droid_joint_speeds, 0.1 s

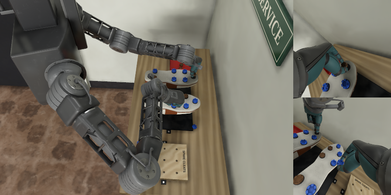R joints 50 58 -76 132 24 -72 91, 448 -148 212, 5 21 -98, 99 -16 2, 10, tips 15 29 124, 15 63 125, 7 45 63, -10 43 55. L joints 45 -1 -47 69 -5 -95 77, 634 35 183, 0 0 -100, -79 -61 0, 10, tips 18 -29 124, 15 -63 125, 6 -45 63, -10 -43 55. Torso joints 432. Base. Camera 153 -757 1107, 16 60 -79, 96 -27 -1

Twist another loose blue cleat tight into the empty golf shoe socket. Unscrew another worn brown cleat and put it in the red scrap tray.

[0.48, -0.38, -0.14, -0.57, 0.50, 0.42, -0.67, 1.00, 0.000, 0.000, 0.000, 0.000, 0.000, 0.000, 0.000, 0.000, 0.000, 0.000, 0.000, 0.000, -0.02, 0.42, 0.17, 0.37, 0.29, 0.08, -0.50, 1.00, 0.000, 0.000, 0.000, 0.000, 0.000, 0.000, 0.000, 0.000, 0.000, 0.000, 0.000, 0.000, -0.009, 0.000, 0.000, 0.00]
